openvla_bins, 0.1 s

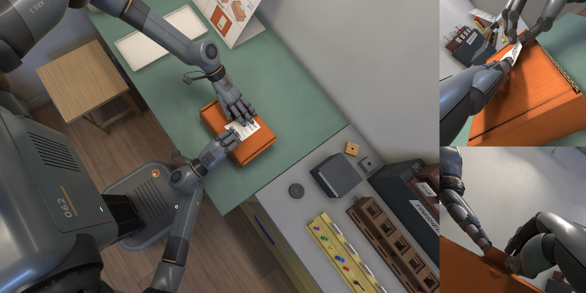R 38 -38 740, 65 -49 57, 41 -41 -82, 1, tips 16 39 123, 24 56 124, 6 56 124, -13 52 120. L 29 -143 822, 6 32 94, -71 -65 27, 30, tips 58 -103 74, 33 -143 96, 6 -155 99, -22 -144 97. Base. Camera 1595, 6 -23 -97

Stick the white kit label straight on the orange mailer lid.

128 128 128 128 128 128 35 128 124 128 128 130 128 128 131 128 128 131 128 128 128 128 128 128 128 37 128 128 128 128 128 128 128 128 128 128 128 128 128 128 128
